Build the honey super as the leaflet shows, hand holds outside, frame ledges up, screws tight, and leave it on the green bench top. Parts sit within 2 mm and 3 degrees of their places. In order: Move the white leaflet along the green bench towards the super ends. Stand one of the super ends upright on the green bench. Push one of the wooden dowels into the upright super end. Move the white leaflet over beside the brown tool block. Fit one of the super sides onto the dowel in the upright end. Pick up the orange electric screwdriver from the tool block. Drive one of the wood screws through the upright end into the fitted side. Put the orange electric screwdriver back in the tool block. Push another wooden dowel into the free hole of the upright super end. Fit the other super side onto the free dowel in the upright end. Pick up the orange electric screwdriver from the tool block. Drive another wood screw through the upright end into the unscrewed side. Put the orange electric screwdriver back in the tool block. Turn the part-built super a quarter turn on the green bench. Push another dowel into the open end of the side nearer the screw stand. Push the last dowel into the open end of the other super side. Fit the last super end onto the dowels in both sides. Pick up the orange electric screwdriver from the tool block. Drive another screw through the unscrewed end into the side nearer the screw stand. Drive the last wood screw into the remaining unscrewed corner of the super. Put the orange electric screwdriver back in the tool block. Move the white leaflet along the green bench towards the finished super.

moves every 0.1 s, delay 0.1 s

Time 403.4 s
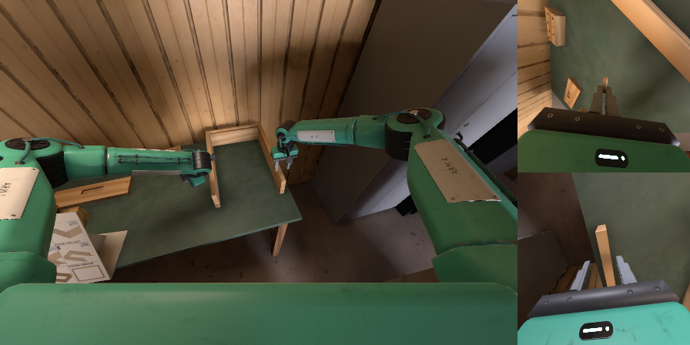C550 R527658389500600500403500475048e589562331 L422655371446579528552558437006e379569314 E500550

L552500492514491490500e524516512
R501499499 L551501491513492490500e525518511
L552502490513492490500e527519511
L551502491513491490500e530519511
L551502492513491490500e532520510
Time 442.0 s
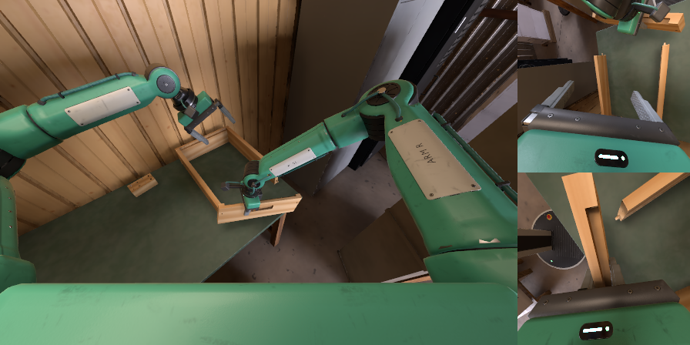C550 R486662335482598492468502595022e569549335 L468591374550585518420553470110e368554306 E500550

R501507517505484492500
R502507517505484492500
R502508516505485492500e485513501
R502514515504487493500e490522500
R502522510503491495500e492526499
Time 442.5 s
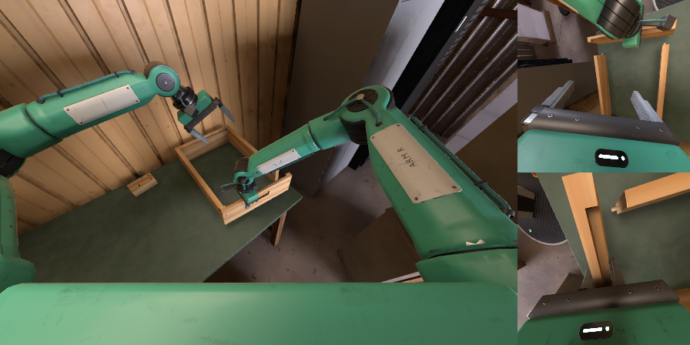C550 R486669345498600498440501580022e560556335 L468592374550585518420553471110e368555306 E500550

R502528504e498535498 Le501505503
R501524502501499499500e499532498
R502519498e499524498
R501508499
R501504499
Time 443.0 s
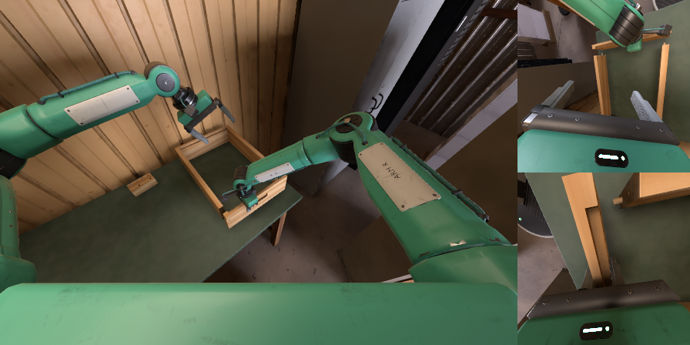C550 R486680347500600499436501577022e559568334 L468591374550585518420553470110e368555306 E500550

R501505498
hold
R501501499500500501500
hold
hold
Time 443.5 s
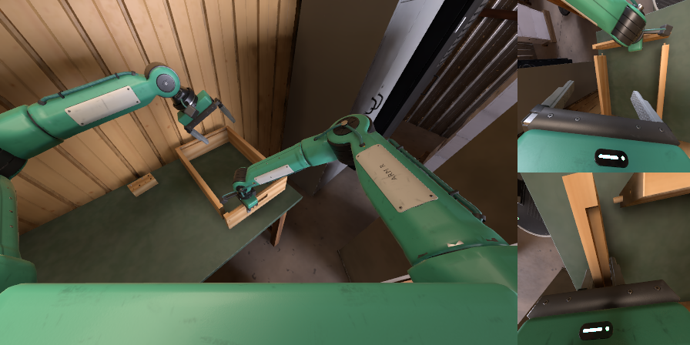C550 R486681347501600500437501577022e558568334 L468591375550585518420553470110e368555306 E500550

hold
hold
hold
L503499500
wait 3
R501500499
R501499499
R501498499
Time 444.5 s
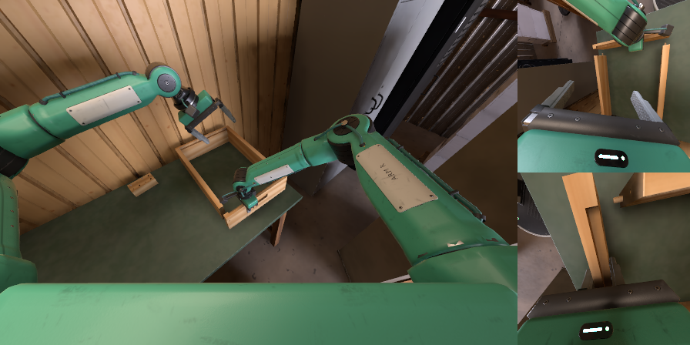C550 R486681347501600500437501577022e559568334 L468591375550585518420553470110e368555307 E500550

hold
hold
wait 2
R500500498501500501510 L488518500497497504482
L475538501494495509470
R500499499500500500500 L467548502492494511500e498507498
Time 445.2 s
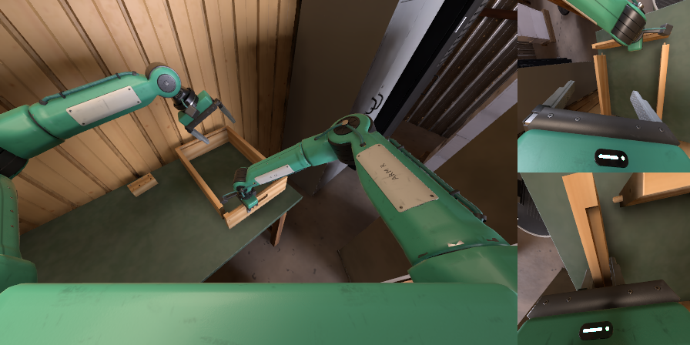C550 R486681347500600501437500577026e559568334 L466594375548586517420551468097e368556306 E500550

R499499498 L466545502493493511482
R491499491 L466544502493492512500
R482499483 L467544501493493512488
R477499478 L467545502494493512500
R477500480 L468545502495493511500
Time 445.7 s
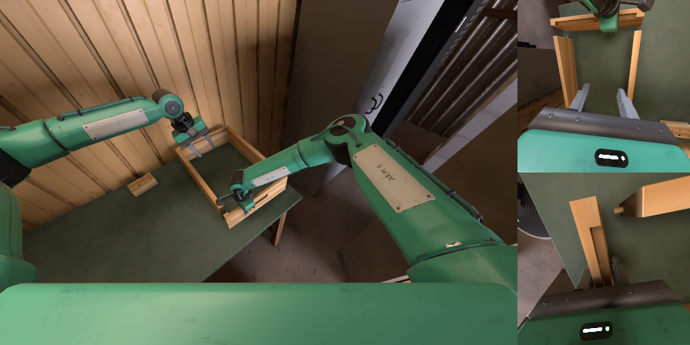C550 R481681342500600500437500577032e553569334 L447621377525596509417526451050e367561305 E500550

R486500488 L471545501495493511500e507508506
R496499495 L473547501495492512500
L477548501495493512500
L482548500496494511500
L489544499498496507500
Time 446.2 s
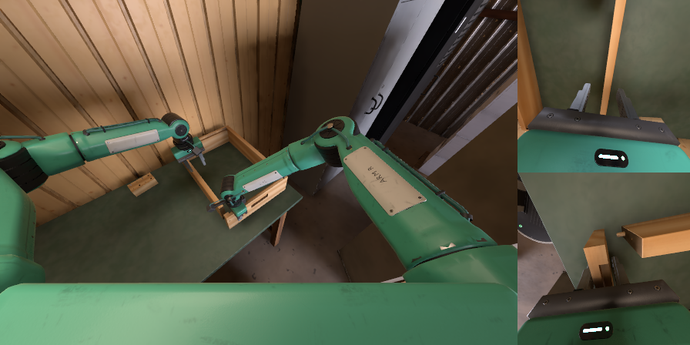C550 R476681338500600500437500577032e550569333 L432647378505600501421504439050e372568309 E500550

L496537498
L500522498
hold
hold
R501499499500500500468 L501498499
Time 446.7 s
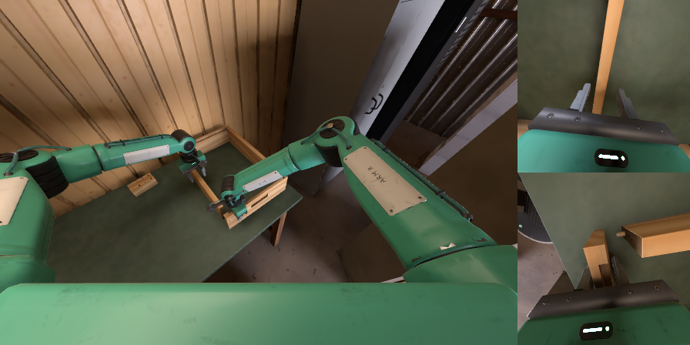C550 R476681338500600500437500577032e550569333 L430660378501600500422500437050e374573309 E500550

hold
hold
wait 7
R502500499
hold
hold
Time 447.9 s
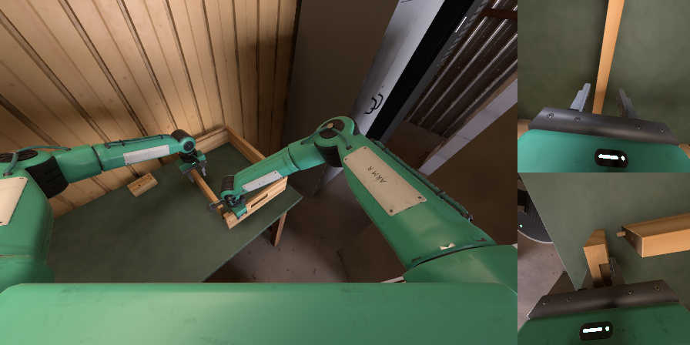C550 R476681338500600500437500577022e550569333 L430660378501600500422501437050e374573309 E500550

L503512500500499501500e508506505
L505525502e513512507
L504532501e514516507
L502531500e512515505
R502500499 L501531498
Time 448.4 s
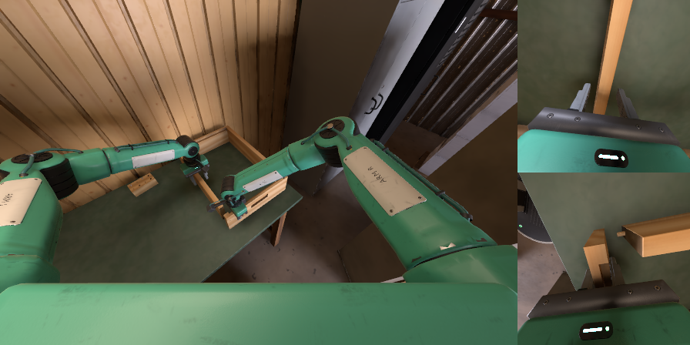C550 R476681338500600500437500577022e550569333 L431669379500600500423500436050e377577311 E500550

L501529498
L501518499
L501505499
hold
L501499499500500500460
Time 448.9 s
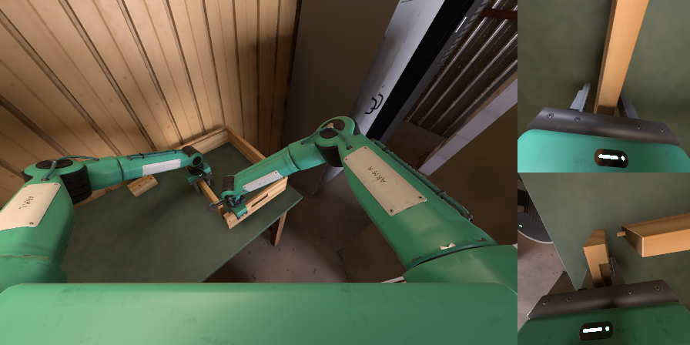C550 R476681338500600500437500577022e550569333 L431681379500600500423500436050e381583312 E500550

L501499499500500500460
L501499499500500500460
L501498499500500500477
hold
hold
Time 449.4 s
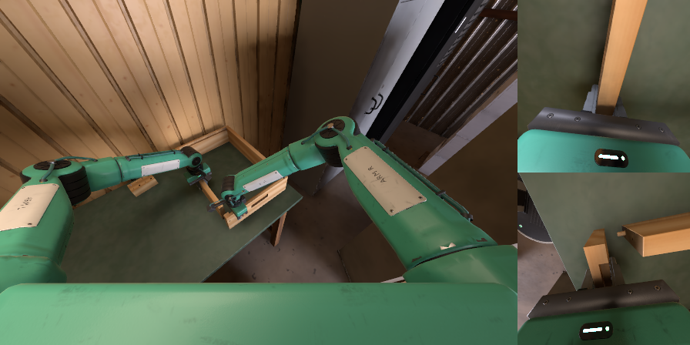C550 R476681338500600500437500577022e551569333 L431681379501600501423502436022e380583311 E500550

hold
hold
hold
hold
R498500505
R494500509500499500500
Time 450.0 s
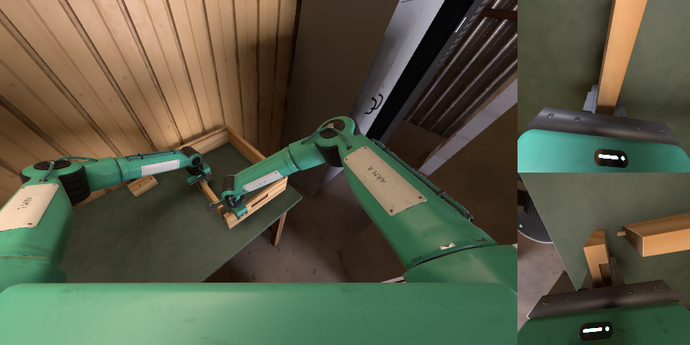C550 R476681339501600500437500578022e550570333 L431681379501600501423502436022e380583311 E500550

R493500510
R494500508
R495500506
R495500505501500501500 L501499498
R496500504502500502500 L502499497
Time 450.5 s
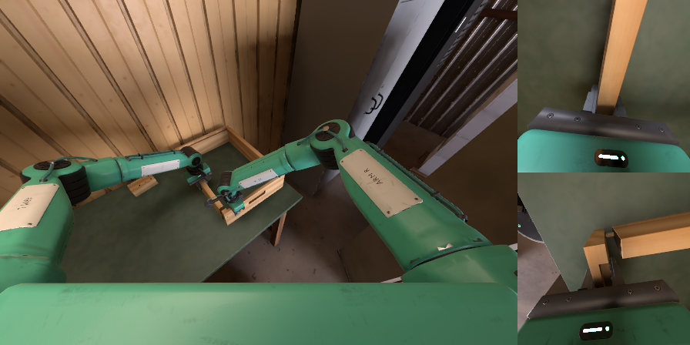C550 R473681343501600500437501577022e548571333 L431681379501600501423502436022e380583311 E500550

R496500505
R496500506502500502500 L503499496
R496500507 L503499495
R495500508503501503500 L504499494
R494500509504501503500 L505499493
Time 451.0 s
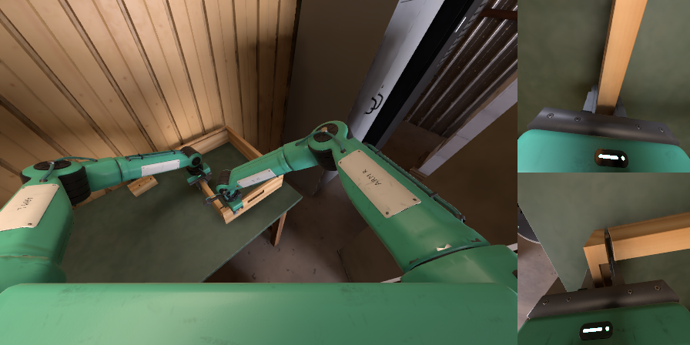C550 R471681344500600500437500578022e547572332 L431681379502600501423502436022e380583311 E500550

R493500510505501504500 L506499492
R492500512 L507499491
R491500513506502505500 L508499490
R490500514
R490500514 L509499490
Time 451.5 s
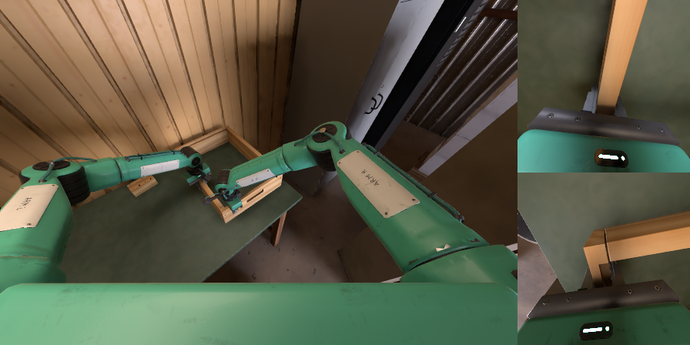C550 R471681345500600501437500578022e546572332 L431681379501600501423502436022e380583311 E500550

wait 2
R492500512
R494500509505502504500 L508499492
R497500505503500503500 L506499495
R500500502501499502500 L504499497
R502500499500498500500 L502499499
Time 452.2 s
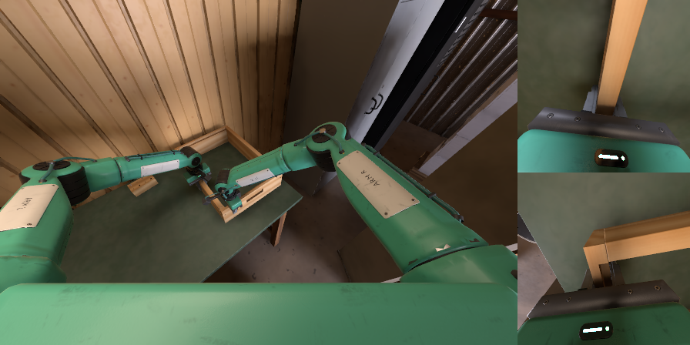C550 R471681346500600501437500578022e546572332 L431681379501600501423502436022e380583311 E500550

R502500498
L501499499
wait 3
R502500498500499500526 L501499499499501501526
hold
hold
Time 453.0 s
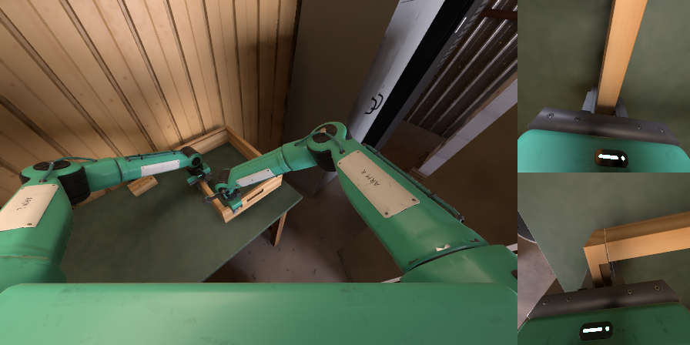C550 R471681346500600501437500577030e546572332 L431681379501600501423502436035e380583311 E500550

L501498499499500501500
hold
hold
R501491499 L500492499
R501479499 L501479499
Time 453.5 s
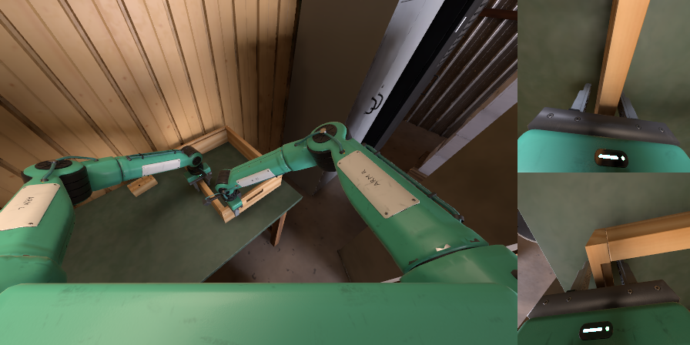C550 R471681345500600501436500577048e546572332 L431681379500600500423500436048e381583312 E500550

R501469500 L501468499
R501466499 L501465499e493483500
R501465499 L500466499e494483500
R501464499 L501464499e495482501
R501461499e505475502 L501461499
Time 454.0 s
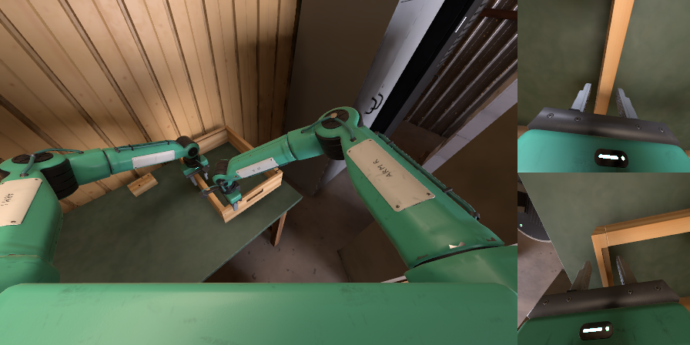C550 R471667345500600501436500577048e549562334 L431666379500600500423500436048e377576311 E500550

R501458498e506473501 L501458499e498491502
R501464498e505478500 L501464499e496487499
R501482498 L501481498
hold
hold
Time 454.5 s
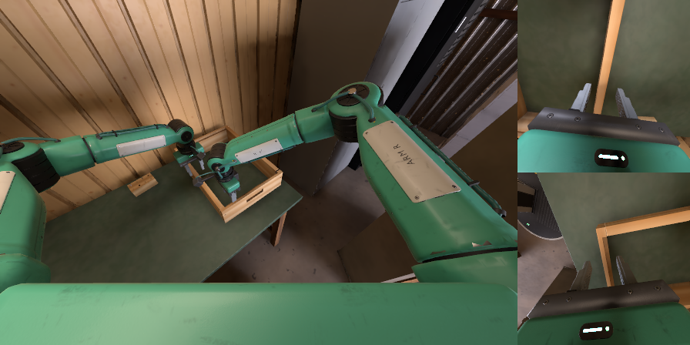C550 R471650345500600501436500577048e552550335 L431649379500600500423500436048e373568310 E500550

hold
R501499499
hold
hold
hold
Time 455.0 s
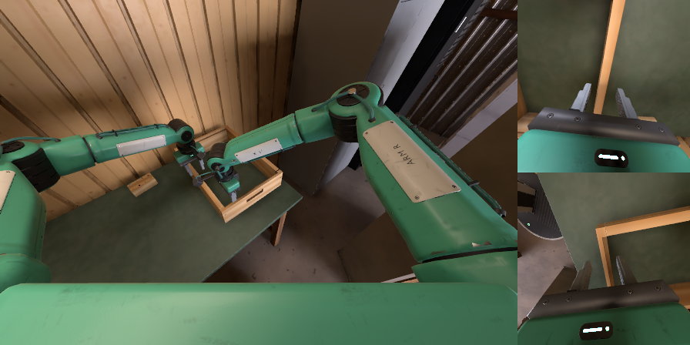C550 R471650345501600500436500577048e552550334 L431649379500600500423500436048e373568310 E500550

B500500499
B504501490
L501499498 B511504475
B518506458
B523508445
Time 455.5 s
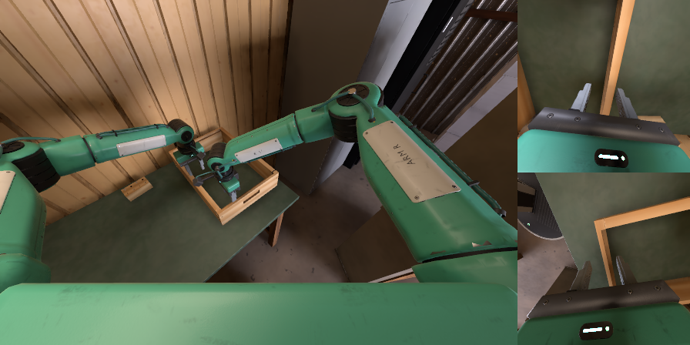C549 R471649346501600501436500577048e551550336 L431649380500600500423500436048e372568308 E500550

B528509436
B530509432
B528508435
L501497497 B524508442
B519506454
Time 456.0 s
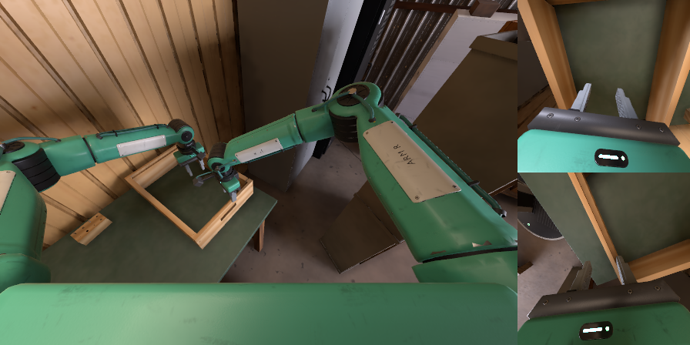C550 R471650345500600500436500577048e552550333 L431649378500600500423500436048e373568309 E500550

B512504471
B505502488
hold
hold
hold
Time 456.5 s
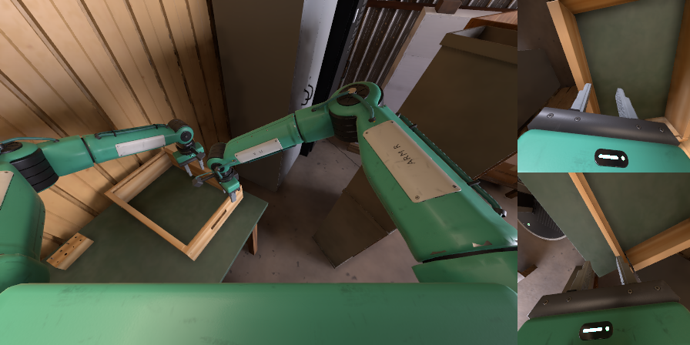C550 R471650345500600501436500577048e552550334 L431649378500600500423500436048e373568309 E500550

hold
hold
hold
hold
hold
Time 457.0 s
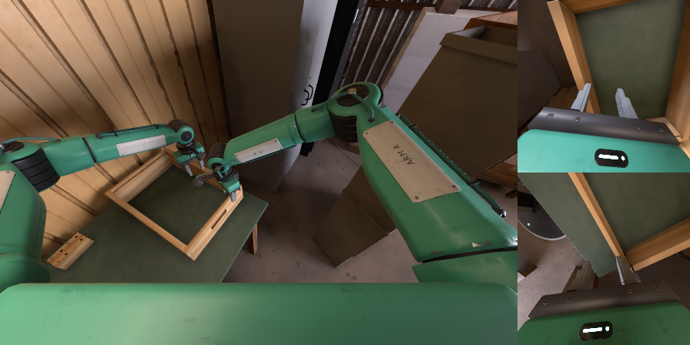C550 R471650345500600500436500577048e552550334 L431649379500600500423500436048e373568309 E500550

hold
R501499499500501500500 L501499501500499500500
R501499501500508500500 L501500510500493500500
R501500502500515500500 L502500520500487500503
R501500503500518500500 L502500526500483500500
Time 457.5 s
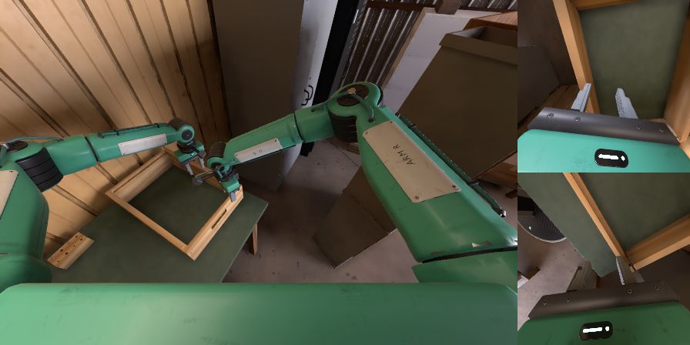C550 R471650346501600500442500582048e552550335 L431649382500600500427500431048e374568311 E500550

R502500502500519500500 L502502527500483501500
R502499502500519501500 L501507524501484501500
R501499502501519501500 L501513519501485501500
R501499502501519500500 L501523511501491500500
R501499502500519500500 L501528503501497500500e514514506
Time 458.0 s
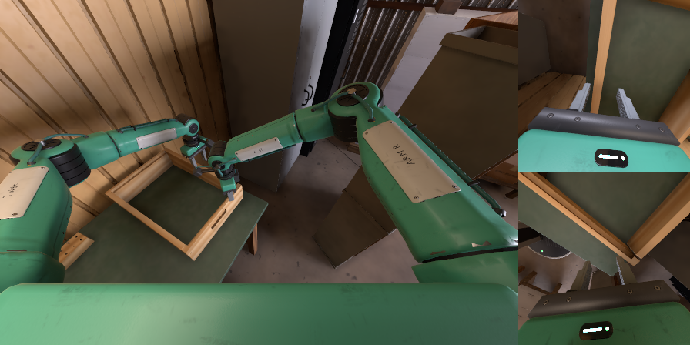C550 R471650348500600501477499597048e552550334 L431656395500600500450500413051e385573317 E500550

R501499503500518500500 L500519499
R501499503500519500500
R501499502500519500500
R501499502500518500500
R501499502501518500500
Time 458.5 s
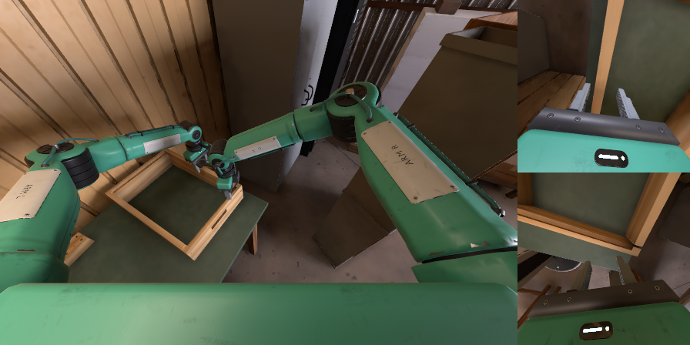C550 R471650349501600500508500600048e551550334 L431661395500600500451500413051e386575318 E500550

R501499503501519500500 L501499499
R501499503500519501500
R501498503500519501500e496500500
R502498502500518500500
R501498502500518500500
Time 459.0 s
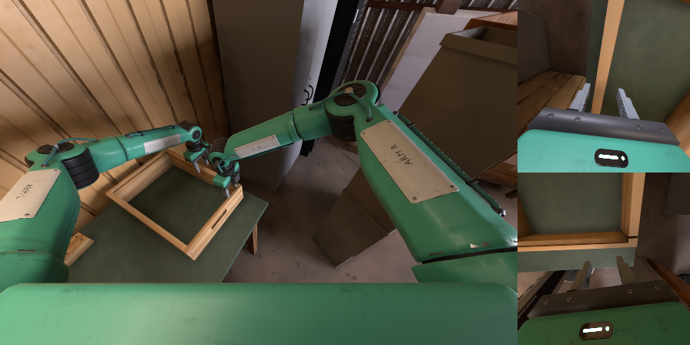C550 R471650351500600500542500591048e551549334 L431661395500600500451500413051e386575318 E500550

R501499502500519500500
R501500503500519500500
R501499503501518500500
R501499503501519500503
R501499502500519500500
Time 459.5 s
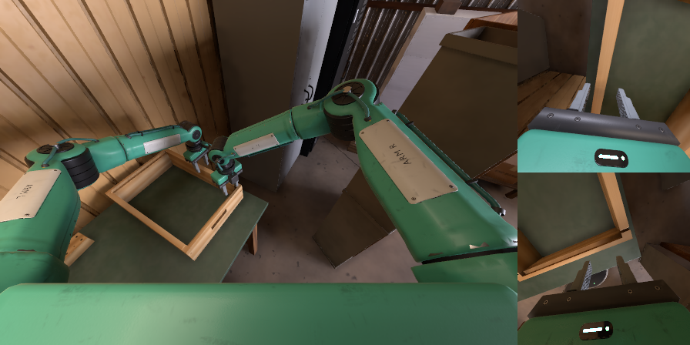C550 R471650354501600501572499569051e549548334 L431661395500600500450500413051e386575318 E500550

R501499502500519501500
R501499502500518501500
R501499502500518500500
R501500502500518500500
R501500503500519500500
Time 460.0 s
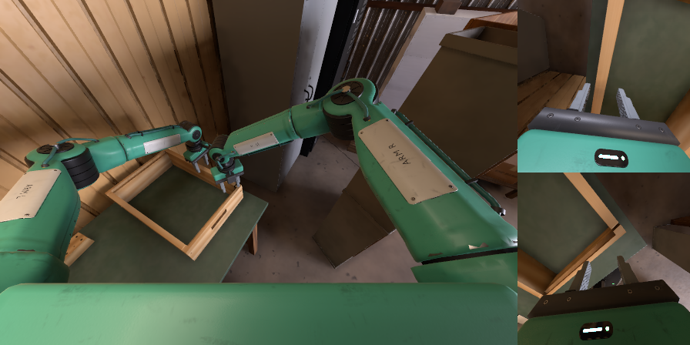C550 R471650355500600500591500541051e549548334 L431661395500600500450500413051e386575318 E500550

R501499503500519500500
R501499502500519500500e495499499
R501500502500519500500
R501500502500518500500
R501499503501519500500
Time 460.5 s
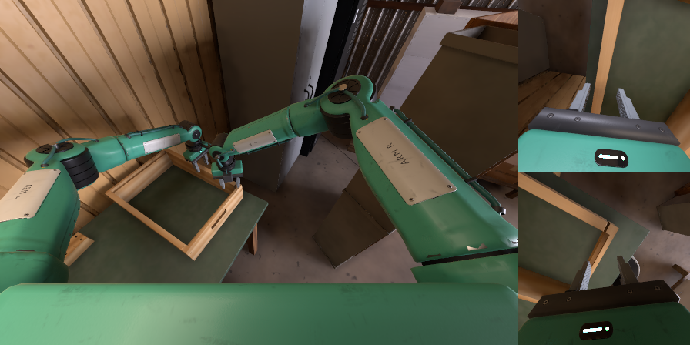C550 R471650357501600500600500510051e548547333 L431661395500600500451500413051e386575318 E500550

R502500503501519500500
R502500502500519500500
R501501502500518500500
R501501502500518500500
R501501502500519500500
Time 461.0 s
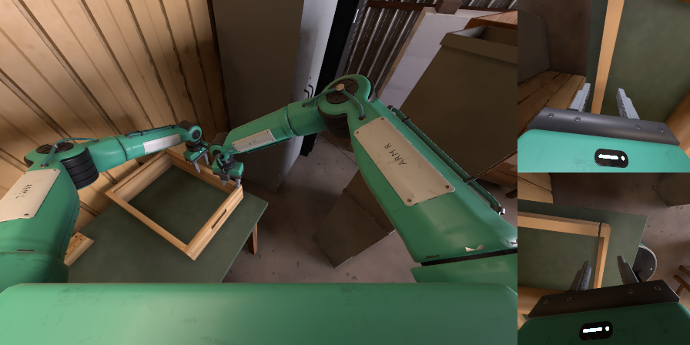C550 R471651359501600500596499473051e546546333 L431661395500600500450500413051e386575318 E500550

R501502501500519500500
R501506501500518500500e499510500
R501518500500512500500e501524501
R502528500500506500500e499530501
R501521499e496520500
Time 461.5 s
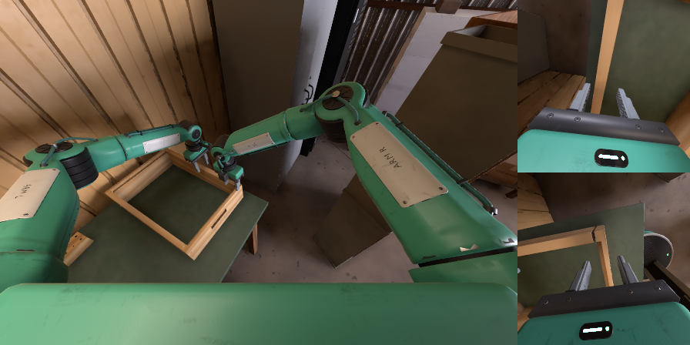C550 R471656360501600499586499450051e546550333 L431660395500600500451500413051e386575318 E500550

Re497510499
R501500499
hold
hold
hold
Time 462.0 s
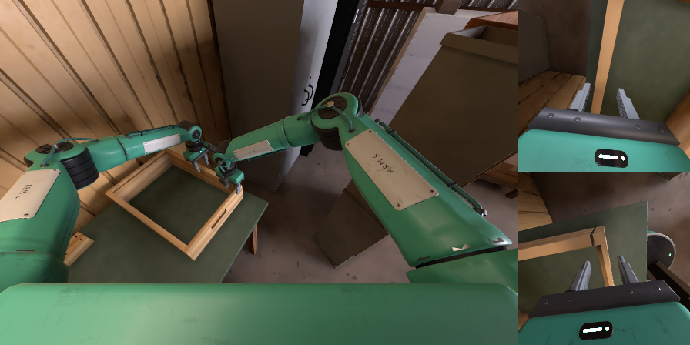C550 R471661360501600499586499449051e545555333 L431661395500600500450500413051e386575318 E500550

hold
hold
L500498499
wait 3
R500512498 L502511502
R500525497e500529498 L504523504
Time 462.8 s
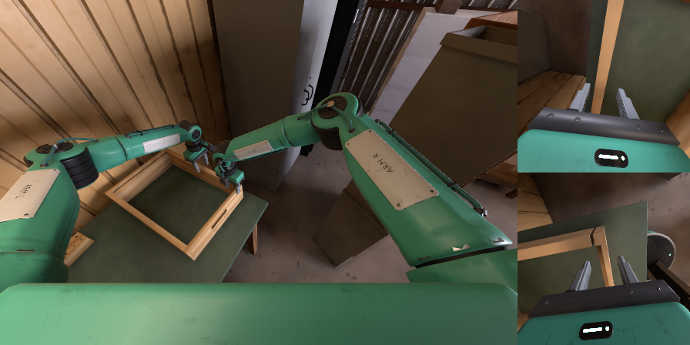C550 R471661360501600499586499449051e545555333 L431661395500600500450500413051e386575318 E500550

R501532497e501537497 L504530503
R502531499 L503529501
R501531499 L501530498
R500528498e497533494 L501527498500500500500
R501517498e503525495 L500516498
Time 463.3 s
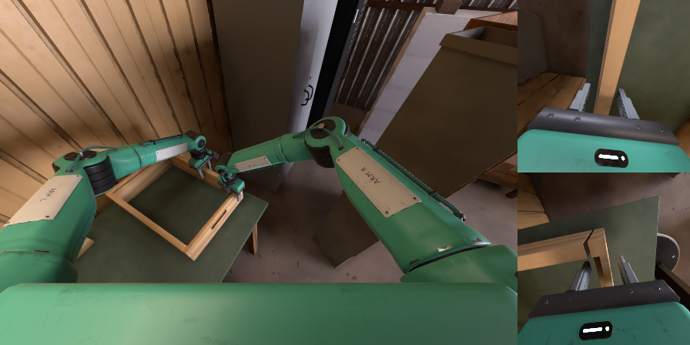C550 R471677359501600499586499449051e543570332 L432676396500600500451500413051e393584319 E500550

hold
hold
R501499499501500500460 L501498498500500500460
R501499499501500500460 L500498499500500500460
R500499499500500500462 L500498499500500500460
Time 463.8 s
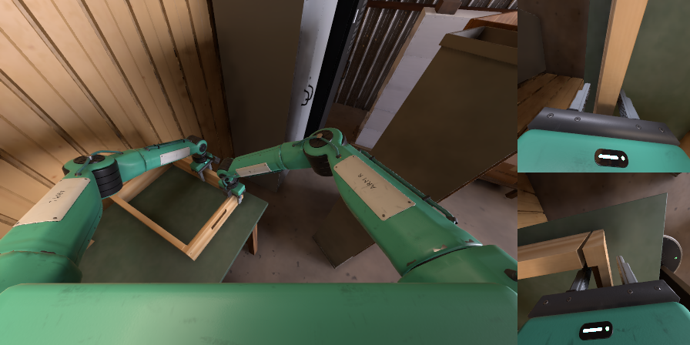C550 R471681360501600500586499449038e544576331 L432680396500600500450500413044e395586319 E500550

R501499499 L501499499500500500477
hold
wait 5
R498499501500499501500 L502499497
R495499503501499502500 L504499496
R493499504502498503500 L506499495
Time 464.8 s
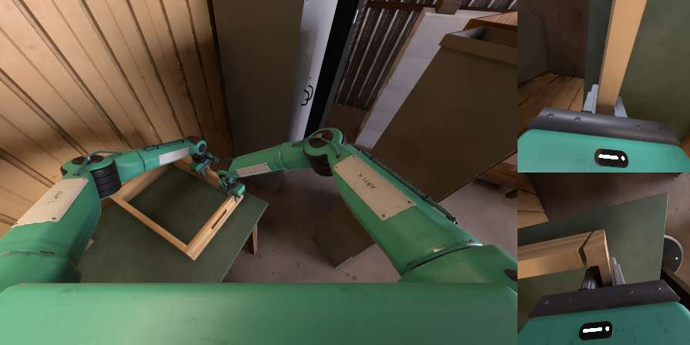C550 R471681360500600500586500449022e544576331 L432680397501600501450502413022e394586319 E500550

R491499506502498505500 L508499494
R489499507503498506500 L510499493
R487499508504498507500 L512499492
R487499508
hold
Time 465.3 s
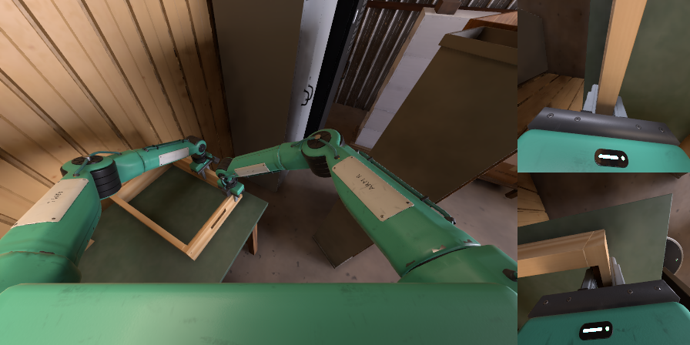C550 R469681361500600500587500451022e543576331 L431680397501600501451502413022e394587319 E500550

hold
R489499507
R492499505503500505500 L511499494
R496499503502501503500 L508499495
R499499500501502501500 L505499497
R502499498500502500500 L502499498
R503499498
hold
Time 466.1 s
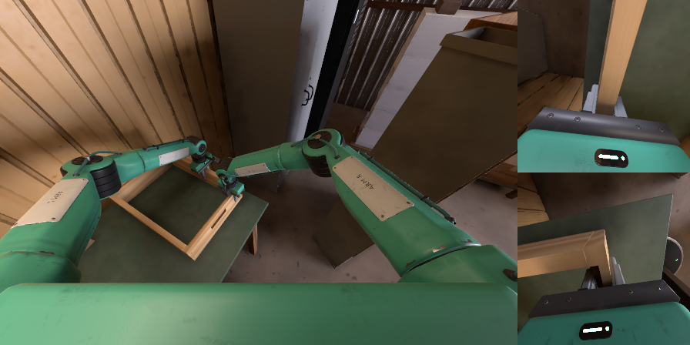C550 R470681360500600500587500451022e544576331 L432680397501600501451502413022e394587319 E500550

R503499498500502500500
hold
hold
R503499498500502500526 L501499498499500501526
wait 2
L501498499
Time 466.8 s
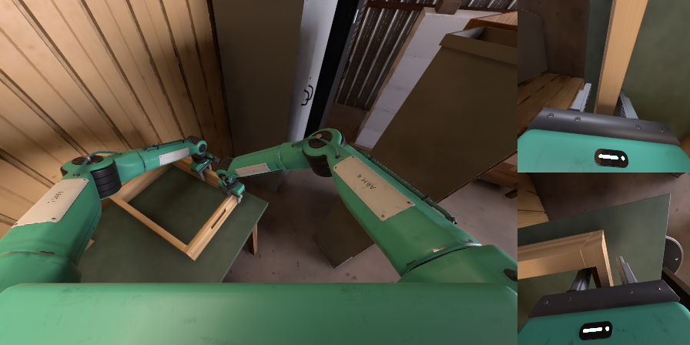C550 R470681360500600500586500450048e544576331 L432680396501600501451501413048e394587319 E500550

hold
hold
R500490498 L500491499
R501475498 L501476499e496487503
R501463499 L501464499
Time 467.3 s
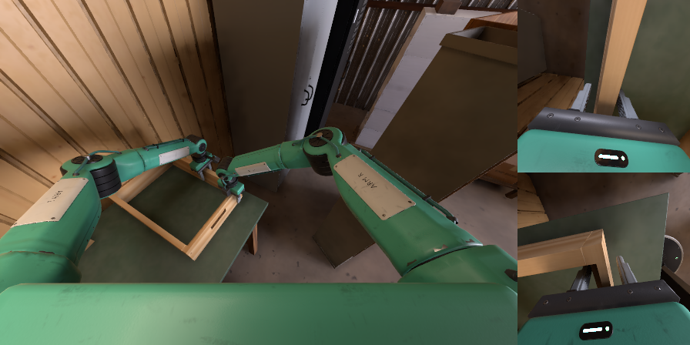C550 R470679360500600500586500449048e544575331 L432678396500600500451500413048e394586319 E500550

R501461499 L501462498
R501459499 L501462501
R500455499 L501460506
R501450499 L501463518
R501447499 L501471532e530490519
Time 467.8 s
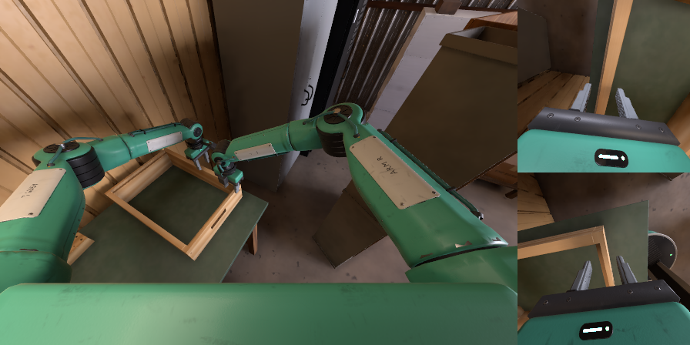C550 R470657360500600501586500449048e549561334 L432658399500600501451501413048e389576319 E500550

R501448499 L502479542
R502450499 L502484543
R501451498 L501487535
R500448498 L500492519
R500447498
